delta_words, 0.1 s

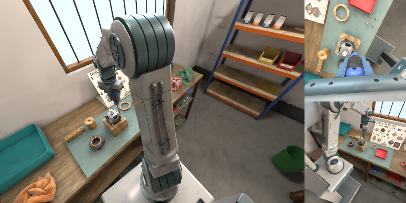R -203 486 478, 0 100 -1, 97 0 -26, 31. Base. Camera 781, 0 73 68, 100 0 0

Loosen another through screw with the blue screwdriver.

R up 6 ccw 4 close 31 B500500500
